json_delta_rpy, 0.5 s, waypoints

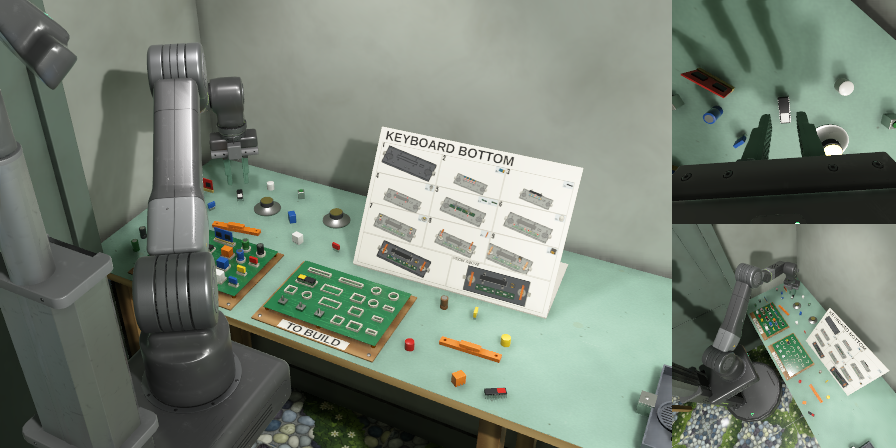R 678 329 54, 0 0 -100, 60 -80 0, 28. Base. Camera -631 -663 1039, 72 40 -57, 47 -88 -2

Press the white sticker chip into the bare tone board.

{"arm": {"position": {"x": -0.8, "y": -2.7, "z": 0.0}, "grip": 0.26}, "base": {"forward": 0.1, "left": 0.0, "turn_left": 0.0}}
